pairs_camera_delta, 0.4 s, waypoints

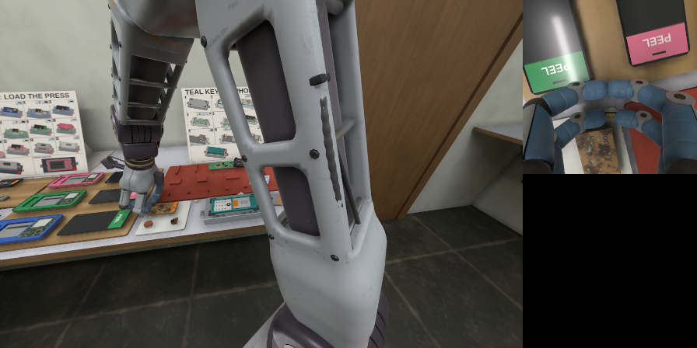R -338 91 504, -31 78 55, 5 -56 83, 0, tips 18 -8 129, 18 5 130, -18 13 131, -18 -12 131. Base. Head -41 34. Camera 368, 0 -83 -56

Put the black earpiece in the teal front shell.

position x=+0 y=-3 z=-2 thumb thumb_x=+0 thumb_y=+2 thumb_z=-1 index index_x=+0 index_y=-2 index_z=-1 middle middle_x=+0 middle_y=-4 middle_z=-2 ring ring_x=+0 ring_y=+4 ring_z=-2 | base forward=+0 left=+0 turn_left=+0.0
